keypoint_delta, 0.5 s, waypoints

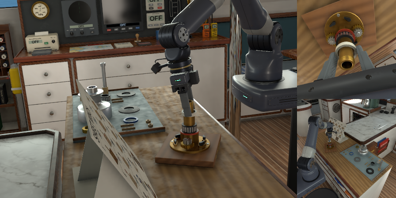R 101 373 1051, 17 98 -5, 29 0 96, 43. Base. Camera 1368, -2 30 95, 100 6 0

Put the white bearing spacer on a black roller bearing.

R500529499501499506497499495 B500500500
